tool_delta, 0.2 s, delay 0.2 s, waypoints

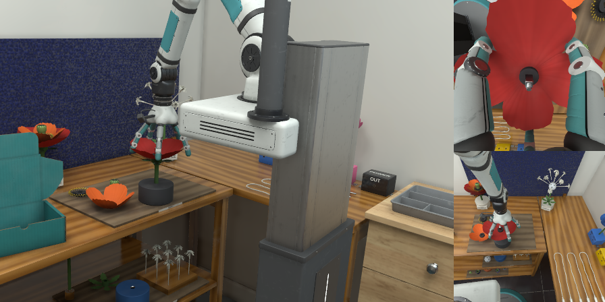R -186 459 1649, 1 100 1, 0 -1 100, 158, tips 0 -97 143, 91 -30 144, 55 75 146, -53 73 146, -88 -28 146. Camera 641, 2 26 96, 100 -6 0

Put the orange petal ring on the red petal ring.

R500500470500500500500t500510503i500501500m498498500r499501499l500499499
